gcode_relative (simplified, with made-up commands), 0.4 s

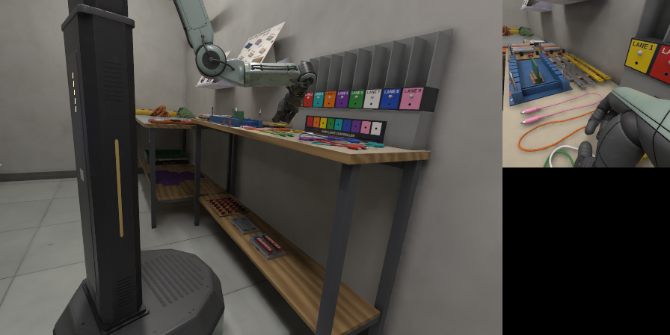R 533 -106 888, -22 45 -87, 90 44 0, 5, tips 22 39 129, 24 73 131, 8 52 90, -13 48 80. Base. Camera -310 -827 934, 69 69 -23, 72 -69 7

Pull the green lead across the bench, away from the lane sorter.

G91 G1 X0.4 Y2.4 Z-24.9 A0.0 B0.0 C0.0 S4.3
